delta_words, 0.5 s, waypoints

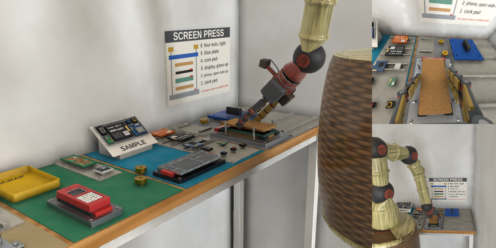R 184 310 1241, -48 71 52, 66 -10 75, 74. Base. Camera 366, -1 25 97, 100 2 0

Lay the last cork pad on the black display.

R down 1 away 2 close 6
